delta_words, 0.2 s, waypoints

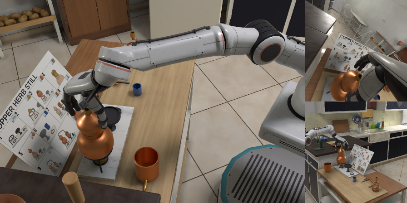R -227 760 676, 1 100 1, -82 0 57, 98, tips 21 5 177, 34 124 178, 9 125 178, -14 59 82, -31 58 74. Camera 1788, -2 72 69, 100 3 0

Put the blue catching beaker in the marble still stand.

R right 1 up 11 tipaway 0 open 2t500501500i500502500m500502500r500499509l501499506
